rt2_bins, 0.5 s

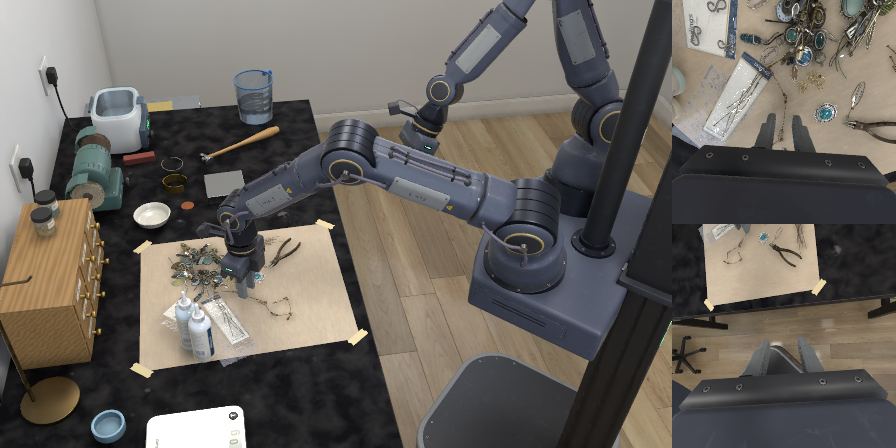R 414 48 968, 21 41 -89, 72 -68 -15, 40. L 575 411 809, 0 0 -100, 21 -98 0, 23. Camera -216 1198 1936, 44 -62 -65, -81 -58 1

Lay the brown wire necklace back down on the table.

0 128 128 128 128 128 128 162 128 128 120 128 128 128 201
